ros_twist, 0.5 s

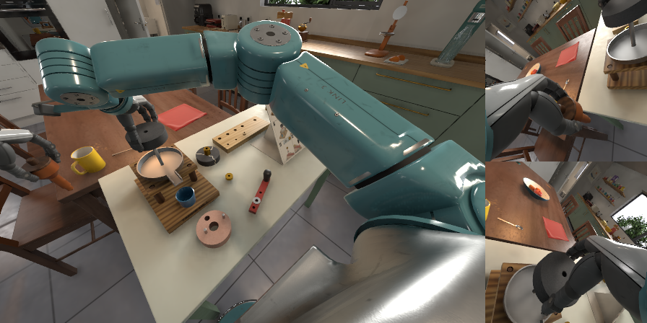R 623 -51 232, 10 -6 -99, 86 -50 12, 93, tips 15 -17 121, 21 91 126, 4 91 126. L 681 197 193, 0 0 -100, -82 57 0, 46, tips 15 -14 124, 21 -74 125, 4 -75 125. Base. Camera 163 -47 493, 57 -41 -71, -59 -81 0

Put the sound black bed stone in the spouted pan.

right_twist: {linear: {x: -0.002, y: 0.002, z: -0.023}, angular: {x: -0.03, y: -0.01, z: 0.00}}
right_gripper: {position: 0.078}
right_thumb: {thumb_x: 0.002, thumb_y: 0.000, thumb_z: 0.002}
right_index: {index_x: 0.000, index_y: 0.000, index_z: 0.000}
right_middle: {middle_x: 0.000, middle_y: 0.002, middle_z: 0.002}
left_twist: {linear: {x: 0.000, y: 0.000, z: 0.000}, angular: {x: 0.00, y: 0.00, z: 0.00}}
left_gripper: {position: 0.031}
left_thumb: {thumb_x: 0.000, thumb_y: 0.000, thumb_z: 0.000}
left_index: {index_x: 0.000, index_y: 0.000, index_z: 0.000}
left_middle: {middle_x: 0.000, middle_y: 0.000, middle_z: 0.000}
cmd_vel: {linear: {x: 0.000, y: 0.000}, angular: {z: 0.000}}
